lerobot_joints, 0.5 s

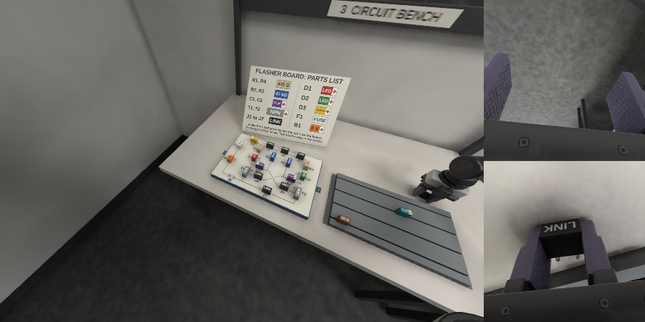R joints 69 110 -97 84 100 -65 -143, 188 -769 -5, 0 -1 -100, -92 -40 0, 32. L joints 116 62 -100 85 101 -104 64, 526 452 263, 0 0 -100, 64 -77 0, 94. Torso joints 230. Base. Head -25 52. Camera 228 -32 552, 56 -26 -79, -42 -91 0
{"right_j1.pos": 69.2, "right_j2.pos": 110.4, "right_j3.pos": -96.6, "right_j4.pos": 84.1, "right_j5.pos": 100.2, "right_j6.pos": -65.0, "right_j7.pos": -142.5, "right_grip.pos": 34, "left_j1.pos": 116.2, "left_j2.pos": 61.9, "left_j3.pos": -100.3, "left_j4.pos": 85.4, "left_j5.pos": 101.1, "left_j6.pos": -103.7, "left_j7.pos": 63.5, "left_grip.pos": 100, "t1.pos": 229.5, "forward.pos": 0.0, "left.pos": 0.0, "turn_left.pos": 0.0, "pan.pos": -24.9, "tilt.pos": 51.9}

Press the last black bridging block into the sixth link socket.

{"right_j1.pos": 70.8, "right_j2.pos": 112.9, "right_j3.pos": -90.4, "right_j4.pos": 86.1, "right_j5.pos": 98.6, "right_j6.pos": -72.5, "right_j7.pos": -141.7, "right_grip.pos": 0, "left_j1.pos": 116.1, "left_j2.pos": 62.0, "left_j3.pos": -100.3, "left_j4.pos": 85.4, "left_j5.pos": 101.0, "left_j6.pos": -103.6, "left_j7.pos": 63.5, "left_grip.pos": 100, "t1.pos": 231.0, "forward.pos": 0.1, "left.pos": 0.0, "turn_left.pos": 0.0, "pan.pos": -24.9, "tilt.pos": 51.9}
